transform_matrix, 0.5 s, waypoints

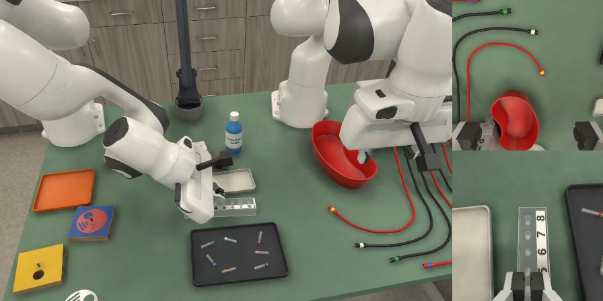R 415 51 57, 5 71 -70, 100 -7 0, 5. L 511 363 233, 0 0 -100, 0 -100 0, 80. Camera 957 -3 677, -74 10 -66, 13 99 0
right matrix: 0.043 0.998 0.050 0.415 0.697 -0.066 0.714 0.051 0.716 0.004 -0.698 0.057; gripper: 0.005
left matrix: 1.000 -0.001 0.000 0.511 -0.001 -1.000 0.000 0.363 0.000 0.000 -1.000 0.233; gripper: 0.080

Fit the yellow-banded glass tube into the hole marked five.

right matrix: 0.057 0.998 0.037 0.415 0.708 -0.066 0.703 0.051 0.704 -0.014 -0.710 0.054; gripper: 0.002
left matrix: 1.000 -0.001 0.000 0.511 -0.001 -1.000 0.000 0.364 0.000 0.000 -1.000 0.233
